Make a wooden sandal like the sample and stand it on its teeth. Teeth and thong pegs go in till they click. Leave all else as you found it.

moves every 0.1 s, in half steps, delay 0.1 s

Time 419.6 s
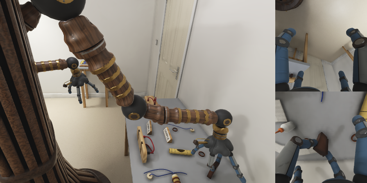C527 R611669379512598487575500566042t500470678i627500671m500532679r374500673e499587382 L397644518506594534400508496195t500610679i610500679m500390679r390500679e311569431

Rt500498500m500501500
Rt500494500i504500498m500505500r495500496
Rt500492500i510500493m500509500r487500490
Rt500493500i513500491m500507500
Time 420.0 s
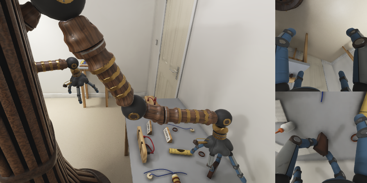C527 R611669379512598487575500566051t500465678i631500669m500535679r372500672e499587382 L397644518506594534400508496195t500610679i610500679m500390679r390500679e311568431

Ri512500491r489500492
R498498498500498500500i508500494r494500495
R498498498500486500500i504500496r495500496
R500498498500470502500i502500498r493500494
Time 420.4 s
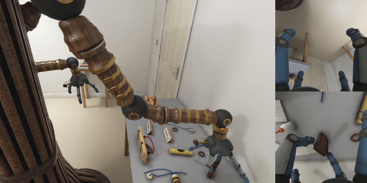C527 R611669379512598487574500567061t500460678i645500659m500541679r362500664e499588382 L397644518506594534400508496195t500610679i610500679m500390679r390500679e311568431

R500498498502448504500i501500499r493500494
R498498496505430506500i505500496
R498500496504418504500
R500498496504414500500i502500498
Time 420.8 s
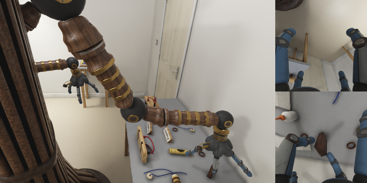C527 R611669379513599494538500593062t500460678i645500658m500541679r355500658e498589377 L397644518506594534400508496195t500610679i610500679m500390679r390500679e311568431

R500498496504414498500
R498498496502416496500
R498498496501418494500e497504484
R500498496503420492500
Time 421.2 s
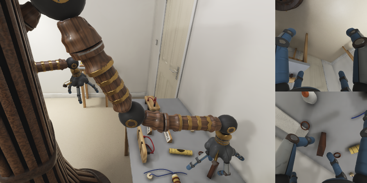C527 R611669378515599505472499596062t500460678i646500657m500541679r354500658e497591373 L397644518506594534400508496195t500610679i610500679m500390679r390500679e311568431

R500498496501436492500
R498498498501458494500t500501500m500499500
R496498500502480498500t500504500m500495500
hold
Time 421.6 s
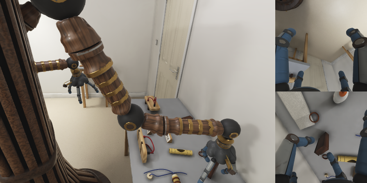C527 R611669378515598513435500576060t500460678i646500657m500540679r354500658e496591370 L397644518506594534400508496195t500610679i610500679m500390679r390500679e311568431

R498498498500500500500t500504500m500495500
Rt500504500m500495500
Rt500504500m500495500
Rt500504500m500495500
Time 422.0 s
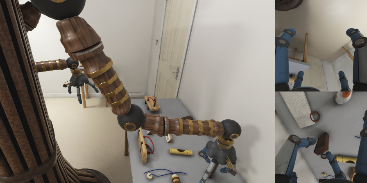C527 R611669378515598513434500575048t500466678i646500657m500534679r354500658e496591370 L397644518506594534400508496195t500610679i610500679m500390679r390500679e311568431

Rt500504500m500495500
Rt500504500m500495500
Rt500504500m500495500
Rt500504500m500495500
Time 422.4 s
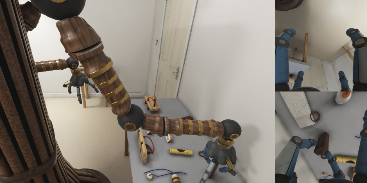C527 R611669378515598513434500575037t500471678i646500657m500528679r354500658e496591370 L397644518506594534400508496195t500610679i610500679m500390679r390500679e311568431

Rt500504500m500495500
Rt500504501m500495500
Rt500504501m500494500
Rt500505500m500494500
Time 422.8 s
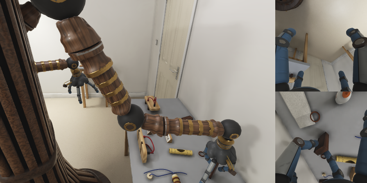C527 R611669378515598513434500575026t500476679i646500657m500522679r354500658e496591370 L397644518506594534400508496195t500610679i610500679m500390679r390500679e311568431

Rt500506500m500494500
Rt500506499m500494499
Rt500508495i498500502m500487492r501500501
R498500500t500518488i494500505m500471480r505500504
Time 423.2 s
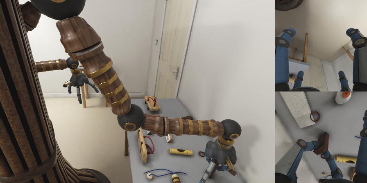C527 R611669378515598513434500575018t500481680i646500657m500518680r354500658e496591370 L397644518506594534400508496195t500610679i610500679m500390679r390500679e311568431

Rt500527481i493500506m500460468r507500506
R498496500t500528481i492500506m500461469r508500506
R498482500i492500506r508500506
R498464500i492500506r508500506
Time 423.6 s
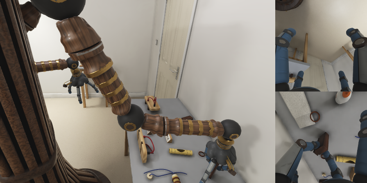C527 R611669378515598513434500575015t500482678i638500664m500516678r363500665e496591370 L397644518506594534400508496195t500610679i610500679m500390679r390500679e311568431

R500436500i492500505r508500505
R498410500i492500505r508500505
R485404507500502498500i492500505r508500505
R465416517500504498500i492500505r508500505
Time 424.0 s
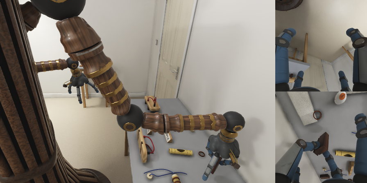C527 R611653378516598513435500576015t500482678i628500671m500516678r372500671e494592370 L397644518506594534400508496195t500610679i610500679m500390679r390500679e311568431

R437442534500510496500i493500504r507500504
R410468548497514494500
R395484558497516494500
R389488560499518494500i498500501r502500501
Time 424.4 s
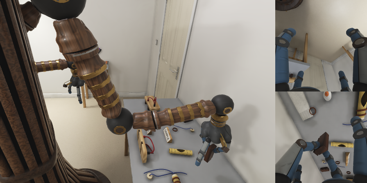C527 R595642387521597510441505581015t500482678i620500675m500516678r380500676e477599367 L397644518506594534400508496195t500610679i610500679m500390679r390500679e311568431

R387492562504516496500
R389496560506516499500
R389498560508516503500
R389500560510516505500
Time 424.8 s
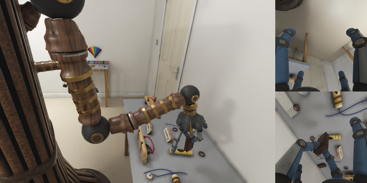C527 R571640400526596509453504588015t500482678i619500676m500516678r381500676e457602359 L397644518506594534400508496195t500610679i610500679m500390679r390500679e311569431

R387502560513516507500
R387502560513514509500
R387500558511514509500
R389500558511516509500
